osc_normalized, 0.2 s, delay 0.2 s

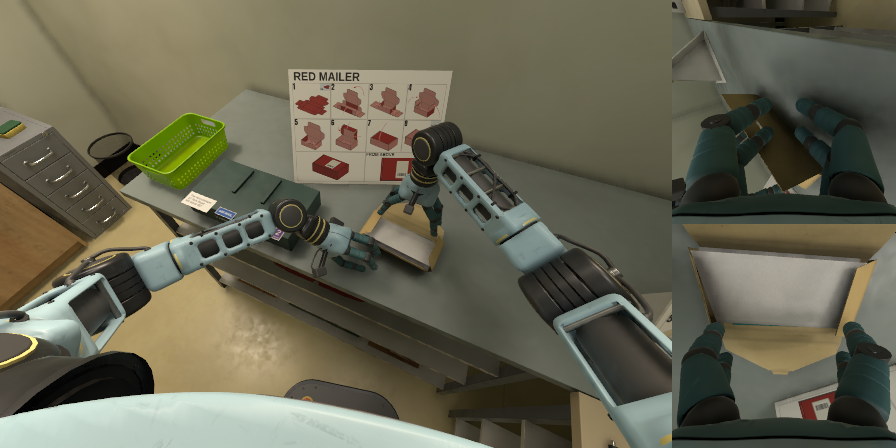R 559 -95 857, 0 0 -100, 30 95 0, 112, tips 19 -70 130, 19 69 129, -19 69 129, -19 -69 129. L 430 -6 836, 1 -79 -61, 16 60 -78, 24, tips 19 20 131, 19 -20 131, -19 -20 131, -19 21 132. Base. Head 10 54. Camera 126 14 1395, 57 10 -81, 18 -98 0

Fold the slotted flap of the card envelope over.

[0.004, -0.014, -0.049, 0.000, 0.000, 0.000, -1.00, 0.000, 0.000, 0.000, 0.000, 0.000, 0.000, 0.000, 0.000, 0.000, 0.000, 0.000, 0.000, -0.030, 0.038, 0.035, 0.025, 0.019, -0.041, 0.57, 0.000, 0.000, 0.000, 0.000, 0.000, 0.000, 0.000, 0.000, 0.000, 0.000, 0.000, 0.000, 0.000, 0.000, 0.000, 0.000, 0.000]
